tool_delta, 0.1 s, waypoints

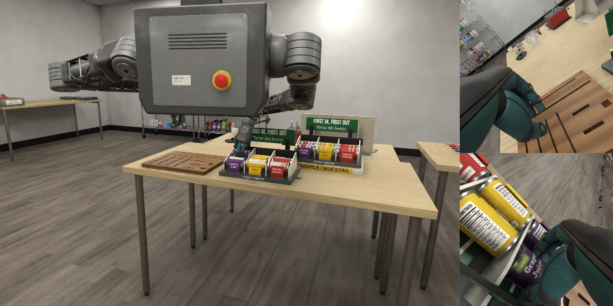R 60 349 1408, -14 95 27, -38 20 -90, 46, tips 14 15 124, 24 76 125, 7 75 125, -10 43 56. L -244 209 1438, 6 99 9, -40 10 -91, 16, tips 15 -31 125, 24 -62 126, 6 -62 126, -10 -40 66. Base. Camera 431, 0 24 97, 100 0 0

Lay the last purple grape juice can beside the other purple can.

R500501500501501499486t503531493i499485497m499485496r500499500 L500500500501500500500t500500500m500500500r500500500 B500500500
